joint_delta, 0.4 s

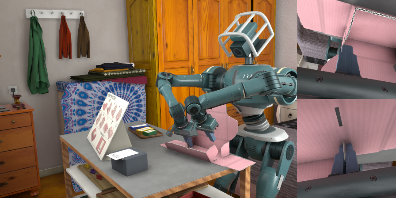R joints 97 22 -117 92 -61 80 53, 379 -94 18, -43 -5 -90, 13 -99 0, 2. L joints 102 19 -116 68 -44 99 46, 442 115 109, -60 -5 -80, 7 -100 1, 0. Torso joints 365. Base. Camera 1399 977 503, -58 -80 -16, -81 59 -5

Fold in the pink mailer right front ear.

R497503495507488486502498 L486493500467513531485501 B500500500
